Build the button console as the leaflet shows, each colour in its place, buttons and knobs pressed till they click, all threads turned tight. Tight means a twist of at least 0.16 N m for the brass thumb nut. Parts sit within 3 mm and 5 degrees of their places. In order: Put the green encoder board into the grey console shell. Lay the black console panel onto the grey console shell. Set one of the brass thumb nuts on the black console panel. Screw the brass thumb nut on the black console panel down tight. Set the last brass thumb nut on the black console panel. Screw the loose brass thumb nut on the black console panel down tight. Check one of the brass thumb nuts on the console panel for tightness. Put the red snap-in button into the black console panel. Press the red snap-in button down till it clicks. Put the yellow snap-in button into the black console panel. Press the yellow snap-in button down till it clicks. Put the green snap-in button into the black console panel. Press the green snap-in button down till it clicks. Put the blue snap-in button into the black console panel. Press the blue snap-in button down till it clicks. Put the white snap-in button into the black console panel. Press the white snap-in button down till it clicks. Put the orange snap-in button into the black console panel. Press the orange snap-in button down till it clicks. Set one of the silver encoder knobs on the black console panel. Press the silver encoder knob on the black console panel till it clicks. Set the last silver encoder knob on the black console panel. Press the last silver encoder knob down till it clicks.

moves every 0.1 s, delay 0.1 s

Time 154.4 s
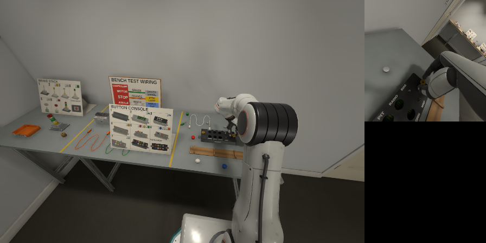C542 R587664401501600500600499506013t523542676i522588678m510564598r486559589l469557580e546550303 E508541

Rt483507500i516494500
Rt487509500i512492500
Rt496509500i504491499
Rt505510499i497490498
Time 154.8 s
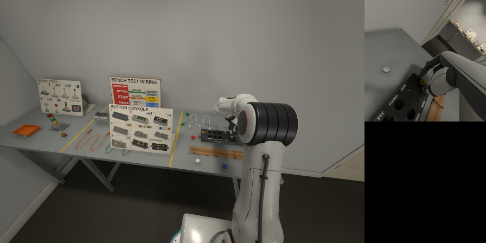C542 R587664401501600500600499506003t504549677i540582678m510564598r486559589l469557580e546550303 E508541

Rt509511499i494489497
Rt510507500i495493499
Rt510506499i496494498
Rt511506499i496494498
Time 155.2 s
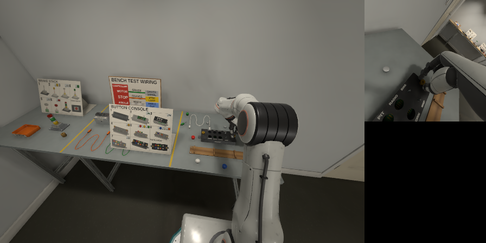C542 R587664401501600500600499506000t507552677i536577678m510564598r486559589l469557580e546550303 E508541

Rt511507498i495494497
Rt512507498i494494497
Rt513508497i493494496
Rt513509497i493493496
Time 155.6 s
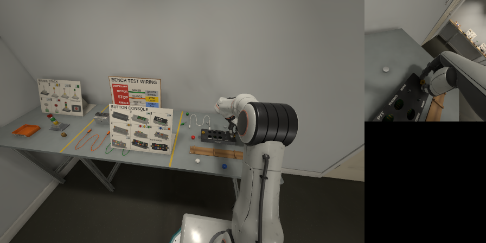C542 R587664401501600500600499506003t512548677i531581678m510564598r486559589l469557580e546550303 E508541

Rt512511497i494492497
Rt511512497
Rt506500499i498502500
Rt503497499i499504500
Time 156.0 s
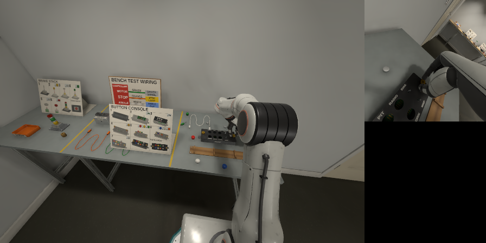C542 R587664401501600500600499506007t521545677i522584678m510564598r486559589l469557580e546550303 E508541

Rt502496500i499505500
Rt497497500i503504500
Rt489501500i509500500
Rt483506500i515495500
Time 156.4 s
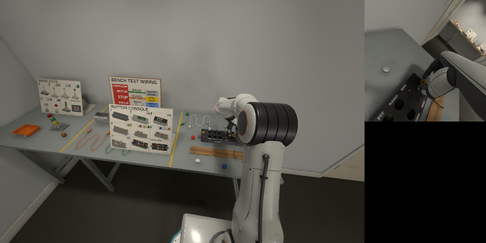C542 R587664401501600500600499506014t521541677i524589678m510564598r486559589l469557580e546550303 E508541

Rt484509500i514492500
Rt493509500i508492500
Rt502510499i500491498
Rt508511499i494489497
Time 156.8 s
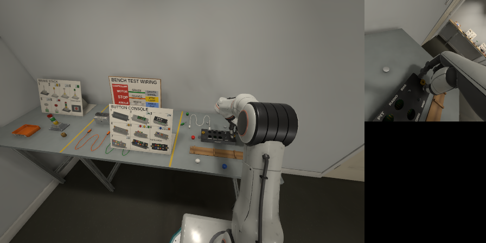C542 R587664401501600500600499506000t504551677i540580678m510564598r486559589l469557580e546550303 E508541

Rt509511499i494489497
Rt510506499i496494498
Rt511506499i496494498
Rt512506498i495495497
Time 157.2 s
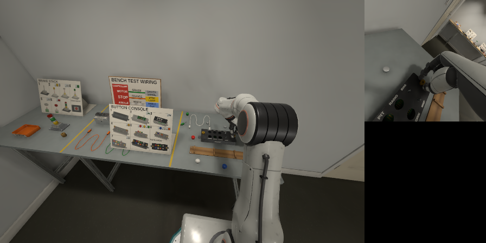C542 R587664401501600500600499506000t507552677i536577678m510564598r486559589l469557580e546550303 E508541

Rt513506498i494495497
Rt513507498i493494497
Rt514508498i493493497
Rt514509498i494492497
